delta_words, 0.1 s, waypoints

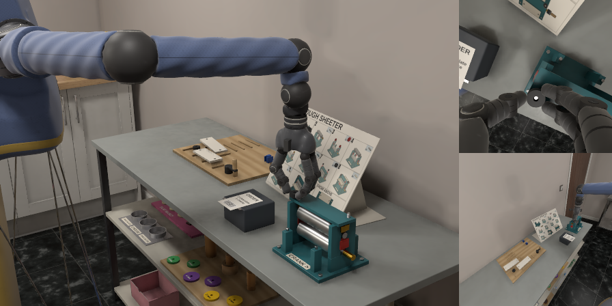R 157 635 1451, 0 100 0, 82 0 -58, 22, tips 0 -25 176, 15 18 178, -15 21 179. Base. Camera 812, -1 34 94, 100 3 0

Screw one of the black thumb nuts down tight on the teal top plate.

R left 1 up 2 ccw 27 open 5t500499500i500502500m500503500 B500500500
